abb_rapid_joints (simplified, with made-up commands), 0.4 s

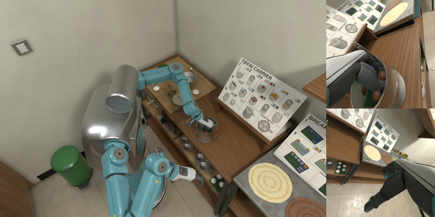R joints 63 74 -15 140 80 -102 53, 401 -313 1052, 0 0 -100, 100 0 0, 96, tips 15 -12 123, 21 106 124, 4 106 125. L joints 92 34 -99 109 42 -68 78, 537 93 826, -2 -1 -100, -98 17 2, 21, tips 15 -22 125, 15 -73 125, 6 -43 72. Torso joints 228. Base. Camera 389 -669 1947, -9 65 -75, 100 4 -9
T_ROB_R: MoveAbsJ [62.8,74.4,-14.8,139.9,80.1,-101.6,52.9], v10, fine, tool0;
T_ROB_R: g_MoveTo 96.0;
T_ROB_R: Set_thumb [15.0,-12.0,123.1];
T_ROB_R: Set_index [21.2,105.7,124.2];
T_ROB_R: Set_middle [4.0,106.3,125.3];
T_ROB_L: MoveAbsJ [92.2,34.1,-98.9,109.4,42.4,-67.7,77.7], v10, fine, tool0;
T_ROB_L: g_MoveTo 21.2;
T_ROB_L: Set_thumb [14.8,-21.9,124.5];
T_ROB_L: Set_index [14.8,-72.7,125.3];
T_ROB_L: Set_middle [6.4,-43.4,72.5];
Set_torso [228.5];
Set_base [0.0,0.0,0.0];

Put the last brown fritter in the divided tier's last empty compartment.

T_ROB_R: MoveAbsJ [63.1,74.3,-14.8,139.8,80.3,-101.9,52.9], v10, fine, tool0;
T_ROB_R: Set_index [21.2,105.6,124.3];
T_ROB_L: MoveAbsJ [93.8,34.1,-99.8,109.8,43.3,-67.5,78.2], v20, fine, tool0;
T_ROB_L: g_MoveTo 23.4;
T_ROB_L: Set_thumb [15.0,-20.5,124.5];
T_ROB_L: Set_index [14.8,-74.3,125.3];
T_ROB_L: Set_middle [6.3,-43.6,72.0];
Set_torso [227.4];
Set_base [0.1,0.2,0.0];
